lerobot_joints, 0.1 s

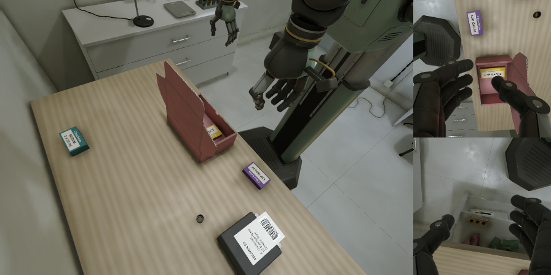R joints 115 80 -130 136 -77 -8 21, 325 -362 125, -1 -1 -100, -54 84 0, 78, tips 0 -49 145, 23 47 147, 0 47 147, -23 47 147. L joints 127 43 -114 114 -81 25 -18, 481 228 314, 0 -1 -100, 100 10 0, 26, tips 0 22 144, 23 -21 146, 0 -21 146, -23 -21 147. Torso joints 773. Base. Camera 752 474 625, -26 -50 -82, -94 34 10
{"right_j1.pos": 114.9, "right_j2.pos": 80.0, "right_j3.pos": -129.6, "right_j4.pos": 136.5, "right_j5.pos": -77.0, "right_j6.pos": -7.8, "right_j7.pos": 21.3, "right_grip.pos": 62, "right_thumb_x.pos": 0.0, "right_thumb_y.pos": -49.0, "right_thumb_z.pos": 145.0, "right_index_x.pos": 23.0, "right_index_y.pos": 47.3, "right_index_z.pos": 147.0, "right_middle_x.pos": 0.0, "right_middle_y.pos": 47.1, "right_middle_z.pos": 146.9, "right_ring_x.pos": -23.0, "right_ring_y.pos": 47.1, "right_ring_z.pos": 146.9, "left_j1.pos": 127.2, "left_j2.pos": 43.4, "left_j3.pos": -114.3, "left_j4.pos": 113.8, "left_j5.pos": -81.3, "left_j6.pos": 24.9, "left_j7.pos": -17.8, "left_grip.pos": 20, "left_thumb_x.pos": 0.0, "left_thumb_y.pos": 22.5, "left_thumb_z.pos": 144.4, "left_index_x.pos": 23.0, "left_index_y.pos": -21.0, "left_index_z.pos": 146.5, "left_middle_x.pos": 0.0, "left_middle_y.pos": -21.0, "left_middle_z.pos": 146.5, "left_ring_x.pos": -23.0, "left_ring_y.pos": -20.8, "left_ring_z.pos": 146.6, "t1.pos": 772.9, "forward.pos": 0.0, "left.pos": 0.0, "turn_left.pos": 0.0}

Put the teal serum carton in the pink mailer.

{"right_j1.pos": 114.9, "right_j2.pos": 80.0, "right_j3.pos": -129.6, "right_j4.pos": 136.3, "right_j5.pos": -77.0, "right_j6.pos": -7.7, "right_j7.pos": 21.1, "right_grip.pos": 63, "right_thumb_x.pos": 0.0, "right_thumb_y.pos": -49.1, "right_thumb_z.pos": 144.9, "right_index_x.pos": 23.0, "right_index_y.pos": 47.4, "right_index_z.pos": 147.0, "right_middle_x.pos": 0.0, "right_middle_y.pos": 47.3, "right_middle_z.pos": 146.9, "right_ring_x.pos": -23.0, "right_ring_y.pos": 47.3, "right_ring_z.pos": 146.9, "left_j1.pos": 127.1, "left_j2.pos": 43.3, "left_j3.pos": -114.3, "left_j4.pos": 113.7, "left_j5.pos": -81.3, "left_j6.pos": 24.9, "left_j7.pos": -17.8, "left_grip.pos": 21, "left_thumb_x.pos": 0.0, "left_thumb_y.pos": 22.9, "left_thumb_z.pos": 144.6, "left_index_x.pos": 23.0, "left_index_y.pos": -20.6, "left_index_z.pos": 146.6, "left_middle_x.pos": 0.0, "left_middle_y.pos": -20.6, "left_middle_z.pos": 146.6, "left_ring_x.pos": -23.0, "left_ring_y.pos": -21.4, "left_ring_z.pos": 146.8, "t1.pos": 772.9, "forward.pos": 1.1, "left.pos": -3.7, "turn_left.pos": 0.6}
